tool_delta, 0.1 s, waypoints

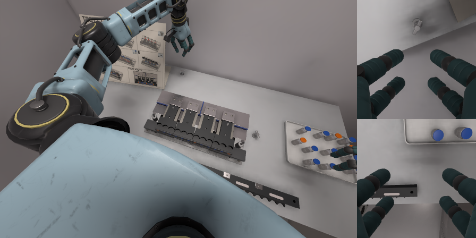R 484 354 28, 0 100 0, 94 0 -34, 56, tips 19 -36 131, 19 36 131, -19 36 131, -19 -36 131. L 21 388 581, 14 98 15, -72 0 70, 28, tips 19 22 131, 19 -22 131, -19 -22 131, -19 22 131. Base. Camera 549, 0 90 44, 100 0 0

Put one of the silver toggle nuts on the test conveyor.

R500500501500500499501t500500500i500501500m500500500r500499500 L506500529500500500501t500499500i500500500m500499500r500501500 B500501500
